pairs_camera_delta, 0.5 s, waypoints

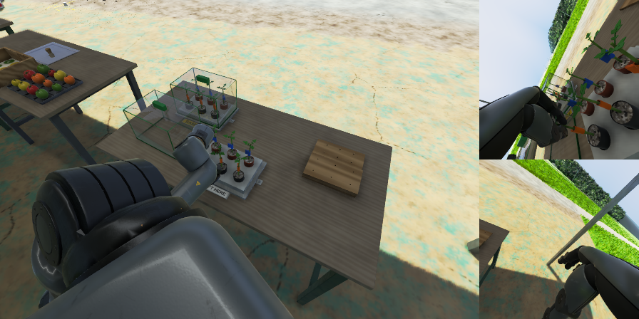R 551 101 80, 0 64 77, 78 -48 40, 96, tips 17 -13 122, 29 106 123, 6 107 125, -18 107 121. L -136 -53 778, -32 24 92, -37 86 -35, 0, tips 17 -36 124, 24 -52 125, 6 -44 72, -13 -40 65. Base. Head 52 50. Camera 1516, 0 -64 -77

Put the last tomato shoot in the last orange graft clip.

R: position x=+0 y=+0 z=+0 thumb thumb_x=+0 thumb_y=+0 thumb_z=+0 | L: position x=+0 y=+2 z=+1 index index_x=+0 index_y=+2 index_z=+0 middle middle_x=+0 middle_y=+0 middle_z=+1 ring ring_x=+0 ring_y=+0 ring_z=+0 | base forward=+0 left=+0 turn_left=+0.0
